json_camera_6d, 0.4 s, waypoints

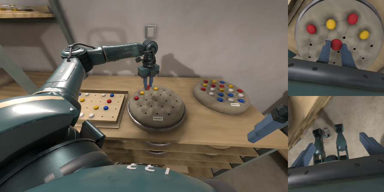R 288 111 181, 0 76 65, 80 38 -45, 110. L 24 -63 578, -1 77 63, 86 -32 40, 26. Base. Head 36 40. Camera 473, 0 -76 -64
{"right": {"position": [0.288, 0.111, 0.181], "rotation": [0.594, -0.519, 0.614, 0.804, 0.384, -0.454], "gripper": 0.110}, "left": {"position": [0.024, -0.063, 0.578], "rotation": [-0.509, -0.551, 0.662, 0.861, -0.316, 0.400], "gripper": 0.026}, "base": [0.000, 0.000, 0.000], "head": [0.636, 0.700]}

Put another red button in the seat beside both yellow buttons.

{"right": {"position": [0.288, 0.110, 0.181], "rotation": [0.594, -0.519, 0.615, 0.804, 0.384, -0.453], "gripper": 0.110}, "left": {"position": [0.049, -0.066, 0.592], "rotation": [-0.508, -0.554, 0.659, 0.861, -0.321, 0.394], "gripper": 0.000}, "base": [0.000, 0.000, 0.000], "head": [0.636, 0.700]}
